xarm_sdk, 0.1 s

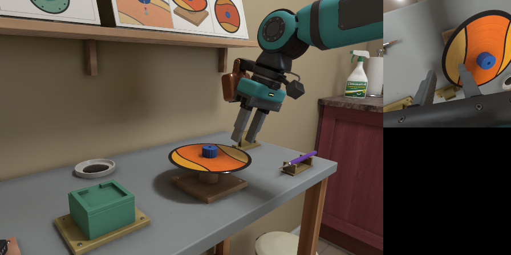R 490 173 100, 16 25 -96, -19 96 22, 39. Camera 38 544 265, 86 -45 -25, -46 -89 2
arm.set_servo_cartesian([489.8, 172.9, 99.7, 167.2, 11.5, -171.2])
arm.set_gripper_position(298)

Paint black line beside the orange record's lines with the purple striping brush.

arm.set_servo_cartesian([488.8, 150.6, 95.3, 165.6, 16.1, -161.6])
